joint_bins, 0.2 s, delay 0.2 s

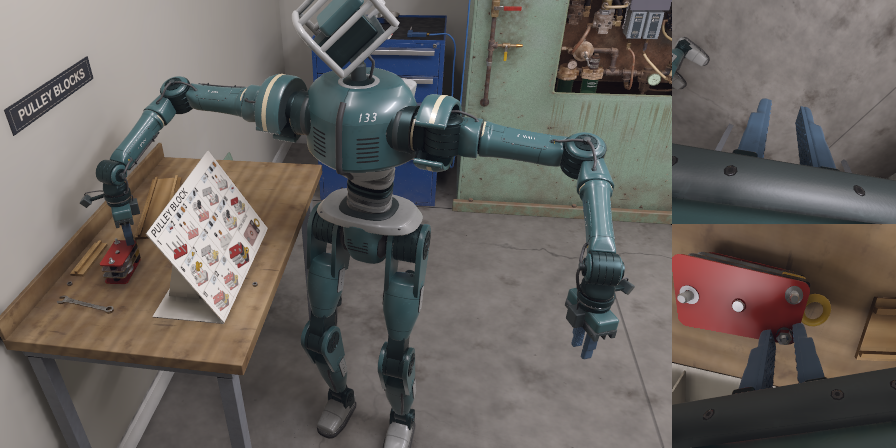R joints 37 92 -60 89 -88 67 -139, 340 -573 87, 0 0 -100, -69 -72 0, 19. L joints 92 96 -111 84 -88 72 -66, 309 622 100, 0 0 -100, 80 60 0, 26. Torso joints 493. Base. Camera 1339 565 1042, -75 -37 -56, -42 91 -4

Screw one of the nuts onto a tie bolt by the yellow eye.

128 128 128 128 128 128 127 22 128 128 128 128 128 128 128 61 128 128 128 128
